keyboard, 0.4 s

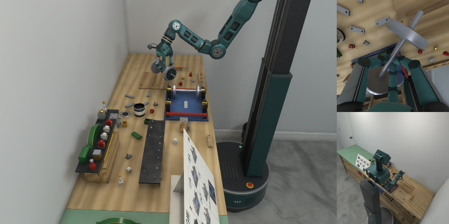R -15 684 1385, 1 100 1, 81 -1 59, 5, tips 0 -19 153, 6 3 152, -6 3 152. Base. Camera 854, 1 58 82, 100 -1 0

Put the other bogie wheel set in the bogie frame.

> d43 f1 s68 q18 x5
